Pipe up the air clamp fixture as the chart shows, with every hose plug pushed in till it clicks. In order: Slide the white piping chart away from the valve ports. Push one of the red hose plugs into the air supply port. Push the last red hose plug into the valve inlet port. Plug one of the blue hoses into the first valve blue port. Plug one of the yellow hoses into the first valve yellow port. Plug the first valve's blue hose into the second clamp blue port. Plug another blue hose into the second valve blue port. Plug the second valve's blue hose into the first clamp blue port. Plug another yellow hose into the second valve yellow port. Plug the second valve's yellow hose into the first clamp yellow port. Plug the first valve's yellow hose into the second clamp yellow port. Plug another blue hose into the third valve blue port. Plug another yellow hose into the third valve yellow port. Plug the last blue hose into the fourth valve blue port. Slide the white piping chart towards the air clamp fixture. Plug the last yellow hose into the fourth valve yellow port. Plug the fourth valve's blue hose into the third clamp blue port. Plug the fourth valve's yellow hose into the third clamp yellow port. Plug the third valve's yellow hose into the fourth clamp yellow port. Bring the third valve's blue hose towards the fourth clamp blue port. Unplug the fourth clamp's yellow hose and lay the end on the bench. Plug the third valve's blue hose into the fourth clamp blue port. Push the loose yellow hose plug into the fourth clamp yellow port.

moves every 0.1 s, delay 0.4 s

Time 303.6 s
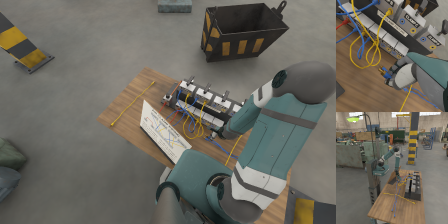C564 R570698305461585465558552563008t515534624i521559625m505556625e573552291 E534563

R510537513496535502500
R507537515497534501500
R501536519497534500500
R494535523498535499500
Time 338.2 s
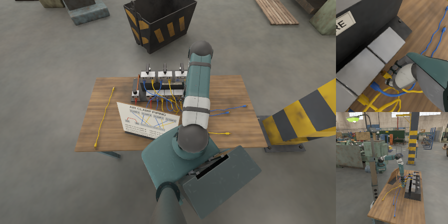C564 R528734393441580503580559509008t514535624i521560625m504556625e533590362 E470563

R499499508
R499498510
R499498510
R499499511
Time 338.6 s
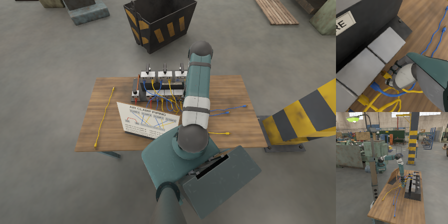C564 R527734394441580503580559509008t514535624i521560625m504556625e532590362 E470563

R499498512
R499498514
hold
R499498512
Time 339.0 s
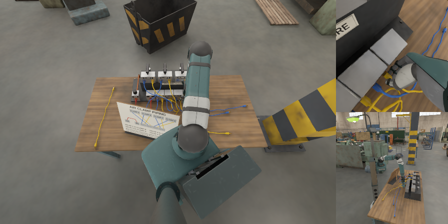C564 R527734395441580502580559508008t513535624i521560625m503556625e532591362 E470563

hold
hold
hold
R499498505
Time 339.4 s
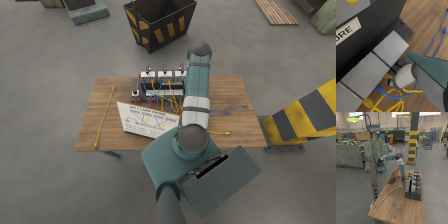C564 R527734397440580502580559508008t512535624i521560625m503556625e532591362 E470563

R500499502501500500500
R500499499
R500499496500500500500
R500500496
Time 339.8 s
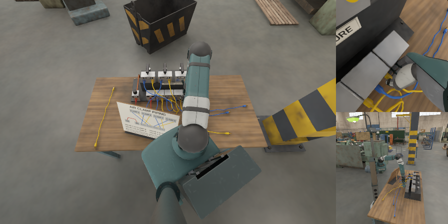C564 R527733397440580502580559508008t512535624i521560625m503556626e532591362 E470563

hold
hold
hold
hold
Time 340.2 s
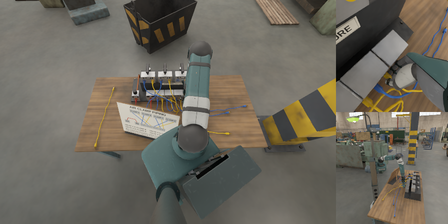C564 R527733395441580503580559508008t514535624i521560625m504556625e532590361 E470563

hold
hold
hold
hold
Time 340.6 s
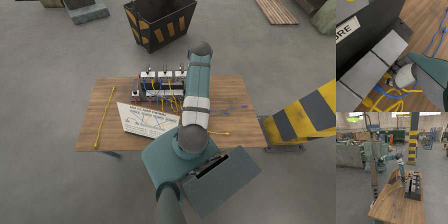C564 R527734395441580503580559508008t515535624i521560625m504556625e532590361 E470563

hold
hold
hold
hold
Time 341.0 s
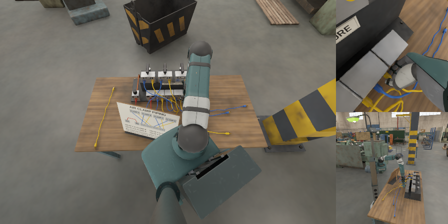C564 R527733395441580503580559508008t515535624i521560625m504556625e532590361 E470563

hold
hold
hold
hold
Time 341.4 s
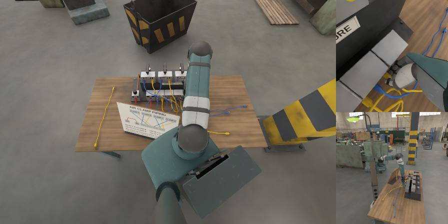C564 R527733395441580503580559508008t515535624i521560625m504556625e532590361 E470563

hold
hold
hold
hold
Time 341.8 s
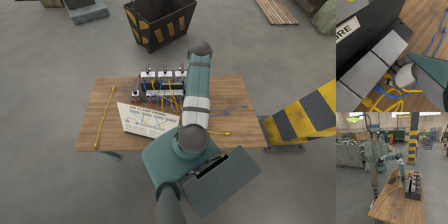C564 R527733395441580503580559508008t515535624i521560625m504556625e532590361 E470563

hold
hold
hold
hold
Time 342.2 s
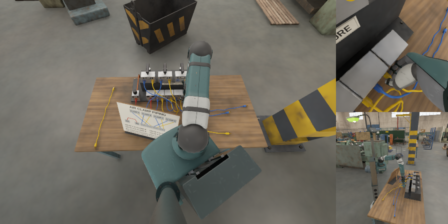C564 R527733395441580503580559508008t515535624i521560625m504556625e532590361 E470563

hold
hold
hold
hold
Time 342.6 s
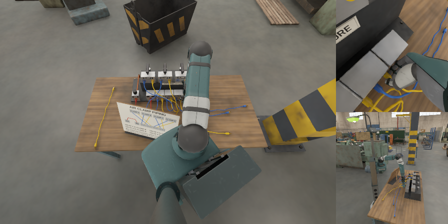C564 R527733395441580503580559508008t515535624i521560625m504556625e532590361 E470563

hold
hold
hold
hold
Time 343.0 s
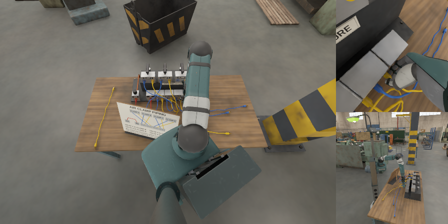C564 R527733395441580503580559508008t515535624i521560625m504556625e532590361 E470563

hold
hold
hold
R500500500500500500500
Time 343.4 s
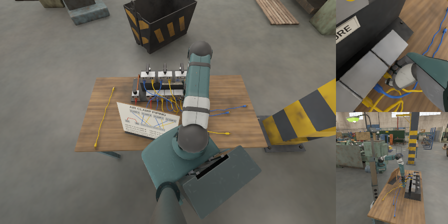C564 R527733395441580503580559508008t515535624i521560625m504556625e532590361 E470563

hold
hold
hold
Rt503521492
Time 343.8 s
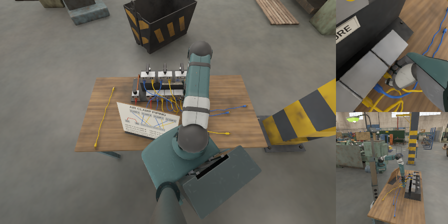C564 R527734395441580503580559508008t514535624i521560625m504556625e532590361 E470563

Rt502513496i499492497m501498498
Rt501499499i500502499m500506499
Rt501492501i500507501m500511500
Rt501491500i500507500m500511500
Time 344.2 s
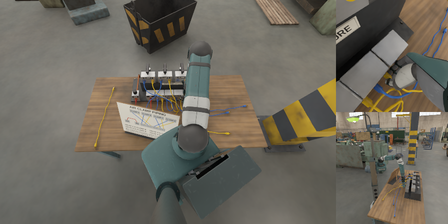C564 R527734396441580503580559508008t514535624i521560625m504556625e532590362 E470563

Rt501492501i500506501m500507501
Rt500497500i500502500m500502500
hold
R502497498i500499500
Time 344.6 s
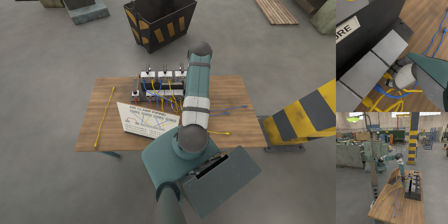C564 R527734396441580503580559508021t515529624i521566625m504565625e532590362 E470563

R507490494499502500500
R511482486499503500500
R514473474500504500500
R515470466502500499500
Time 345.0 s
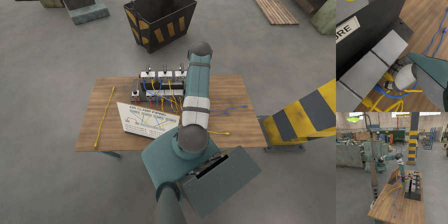C564 R527733395441580503580559508027t515526624i521568625m504568625e532590361 E470563

R513478470507487497500
R510489479511476493500
R508497488513470491500
R506501493512469489500
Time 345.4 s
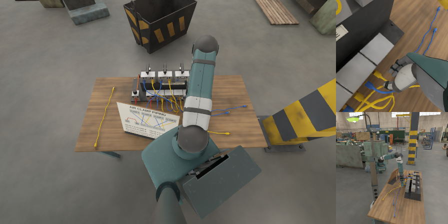C564 R533723386441581506581559506026t515526624i521567625m504568625e537579357 E470563

R505502495512469487500
R505502495511470486500
R504503495511471484500
R503504495510472483500
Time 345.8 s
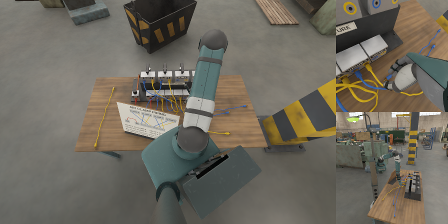C564 R537721379450587498576545546026t515526624i521567625m504568625e540575354 E470563

R503505495509473482500
R503509495508476482500
R502519495507481485500
R501527497505487490500
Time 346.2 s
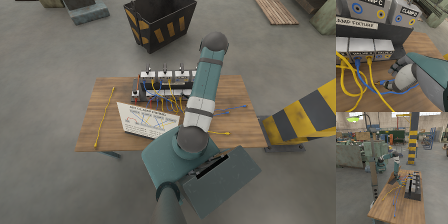C564 R540722377472596496556519581026t515526624i521567625m504568625e542579356 E470563

R500526499502494495500
R500519500
R500509500
R500503499500500500500
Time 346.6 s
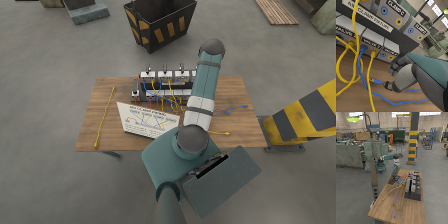C564 R542729376494600501533501594026t515526624i521567625m504568625e543589359 E470563

hold
hold
hold
hold
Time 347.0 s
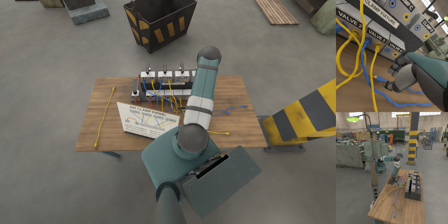C564 R542734376495600501531500595026t515526624i521567625m504568625e543595361 E470563

hold
hold
hold
hold
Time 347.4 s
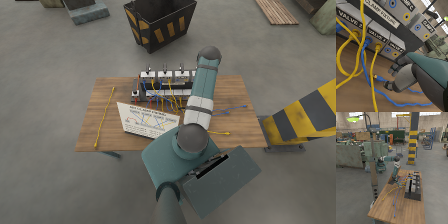C564 R542735376495600501531500595026t515526624i521567625m504568625e543595361 E470563

hold
hold
hold
hold
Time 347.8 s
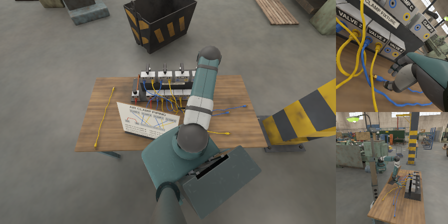C564 R542735376495600501531500595026t515526624i521567625m504568625e543595361 E470563

hold
hold
hold
hold
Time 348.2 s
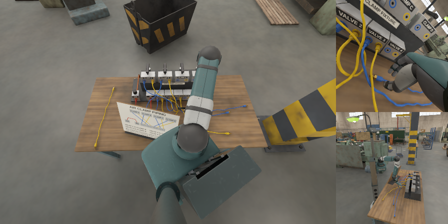C564 R542735376495600501531500595026t515526624i521567625m504568625e543595361 E470563

hold
hold
hold
hold
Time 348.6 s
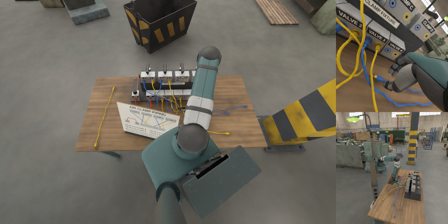C564 R542735376495600501531500595026t515526624i521567625m504568625e543595361 E470563

hold
hold
hold
hold
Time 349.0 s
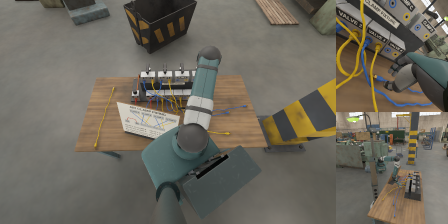C564 R542735376495600501531500595026t515526624i521567625m504568625e543595361 E470563

hold
hold
hold
hold
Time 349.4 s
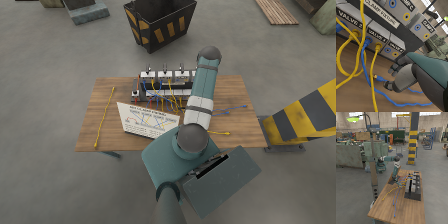C564 R542735376495600501531500595026t515526624i521567625m504568625e543595361 E470563

hold
hold
hold
hold
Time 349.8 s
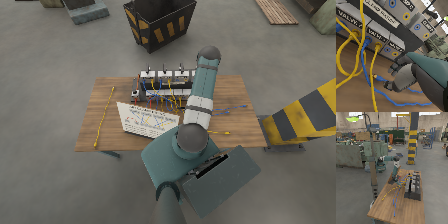C564 R542735376495600501531500595026t515526624i521567625m504568625e543595361 E470563

hold
hold
hold
hold
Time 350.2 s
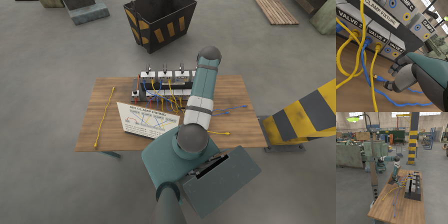C564 R542735376495600501531500595026t515526624i521567625m504568625e543595361 E470563

hold
hold
hold
hold
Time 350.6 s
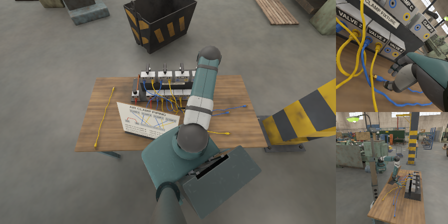C564 R542735376495600501531500595026t515526624i521567625m504568625e543595361 E470563

hold
hold
hold
hold
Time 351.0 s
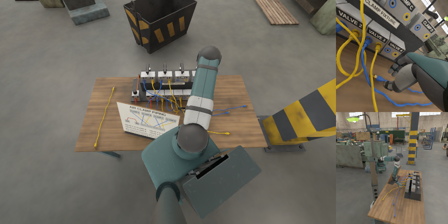C564 R542735376495600501531500595026t515526624i521567625m504568625e543595361 E470563

hold
hold
hold
hold
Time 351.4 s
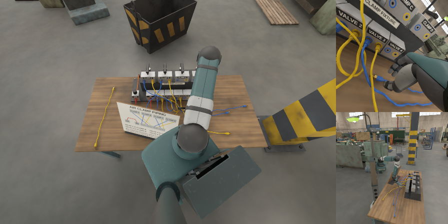C564 R542735376495600501531500595026t515526624i521567625m504568625e543595361 E470563

hold
hold
hold
hold
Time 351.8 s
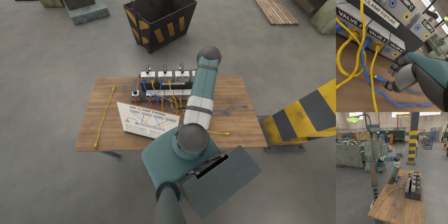C564 R542735376495600501531500595026t515526624i521567625m504568625e543595361 E470563

hold
hold
hold
hold
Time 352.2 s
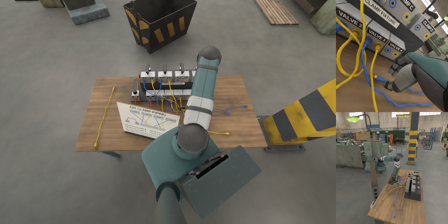C564 R542735376495600501531500595026t515526624i521567625m504568625e543595361 E470563

hold
hold
hold
hold
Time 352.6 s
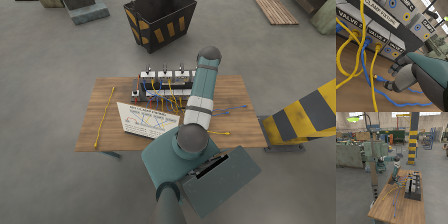C564 R542735376495600501531500595026t515526624i521567625m504568625e543595361 E470563

hold
hold
hold
hold
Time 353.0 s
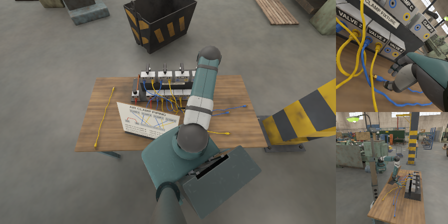C564 R542735376495600501531500595026t515526624i521567625m504568625e543595361 E470563

hold
hold
hold
hold
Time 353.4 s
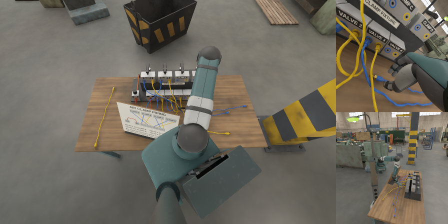C564 R542735376495600501531500595026t515526624i521567625m504568625e543595361 E470563

hold
hold
R498506501500499500500
R496514502
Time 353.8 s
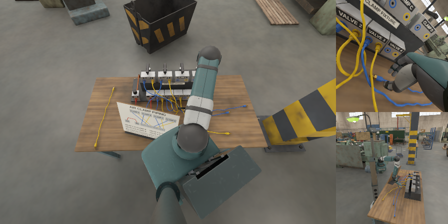C564 R542735376495600501531500595026t515526624i521567625m504568625e543595361 E470563

R496520502500499500500
R496521501500499500500
R498518501
R499514501
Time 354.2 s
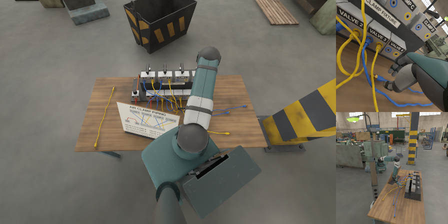C564 R541737376495600501530500595026t515526624i521567625m504568625e542598362 E470563

R500508500
hold
hold
hold
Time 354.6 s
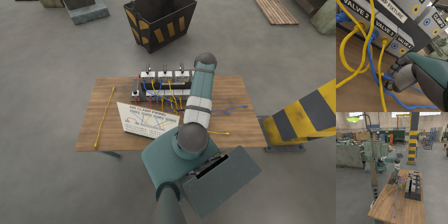C564 R540745377495600501529501596026t515526624i521567625m504568625e542605363 E470563

Rt500504500i500495500m500496501
hold
Ri500494500
Rt500504500i500494500m500496500
Ri500495500m500495500
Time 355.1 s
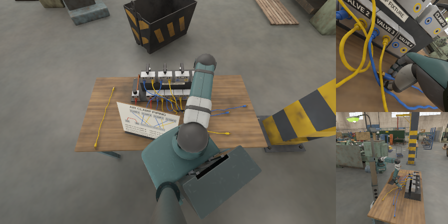C564 R540745377495600501529500596025t515527624i521567626m504567625e542606363 E470563

Rt500503500i500494500
Rt500499500i500498499m500496500
Ri500499499m500495500
Rm500495500
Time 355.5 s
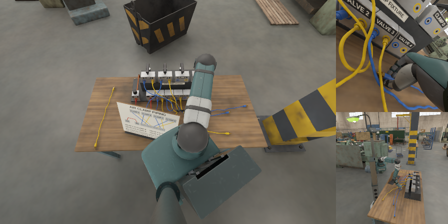C564 R541745377495600502529500596015t515531624i521560626m504561625e542606363 E470563

Rm500496500
Rm500501500
Rt500510498i500495498m500498499
Rt501518495i499489496m500496498
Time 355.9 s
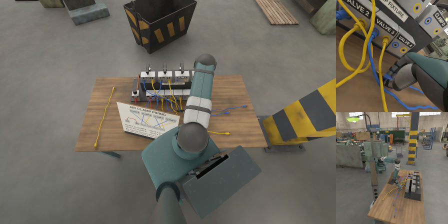C564 R540745377495600502529500596013t515530624i521559625m504556625e542606363 E470563

R499501499500500500500t502524492i499485495m501493497
R500500500i499486495
R505495500500501500500t502523491i499486494m501492497
R511488500500503500500i499485494
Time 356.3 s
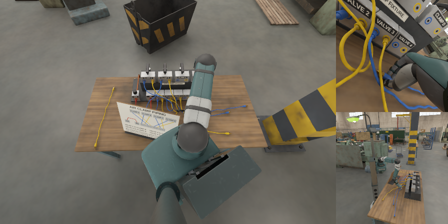C564 R540745377495600501529500596010t516532624i521558625m504556625e542606363 E470563

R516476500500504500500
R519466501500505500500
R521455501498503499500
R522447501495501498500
